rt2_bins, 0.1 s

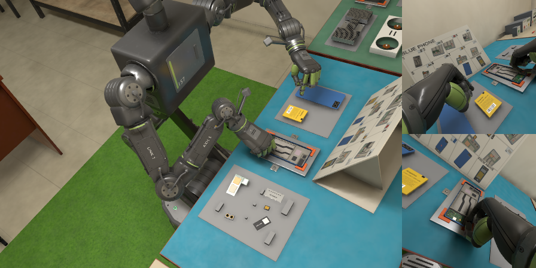R 372 -22 15, 0 14 -99, 100 0 0, 0, tips 17 35 106, 19 55 108, 6 44 68, -10 41 61, -22 40 54. L 407 194 101, 19 -45 -87, -85 37 -38, 0, tips 21 -44 80, 17 -47 124, 6 -44 74, -10 -40 66, -22 -39 59. Base. Camera 750 -620 1010, -47 43 -77, 81 56 -18

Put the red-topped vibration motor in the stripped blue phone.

0 128 128 128 128 128 128 241 128 128 128 128 129 128 128 128 128 128 128 128 128 128 128 128 128 128 128 128 128 255 128 128 128 128 128 128 128 128 128 128 128 128 128 128 128 128 128 128
